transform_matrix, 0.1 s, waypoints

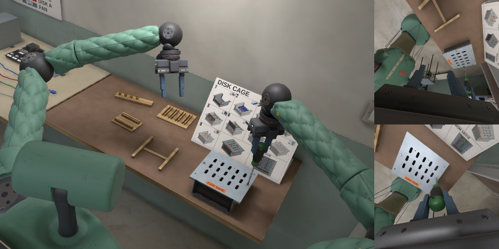R 701 -199 257, -2 -2 -100, 77 -64 0, 32. L 676 156 325, -34 -41 -85, 76 -65 0, 54. Base. Camera -243 -410 1034, 70 37 -61, 55 -82 13
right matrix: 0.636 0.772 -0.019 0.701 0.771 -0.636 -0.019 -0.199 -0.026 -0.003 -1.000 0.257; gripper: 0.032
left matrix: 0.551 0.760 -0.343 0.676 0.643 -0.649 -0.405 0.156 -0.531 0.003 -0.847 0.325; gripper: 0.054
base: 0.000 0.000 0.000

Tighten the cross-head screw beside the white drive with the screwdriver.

right matrix: 0.726 0.687 -0.021 0.701 0.687 -0.726 -0.017 -0.199 -0.027 -0.002 -1.000 0.253; gripper: 0.000
left matrix: 0.553 0.760 -0.341 0.676 0.644 -0.650 -0.405 0.156 -0.529 0.004 -0.849 0.325
base: 0.000 0.000 -0.001
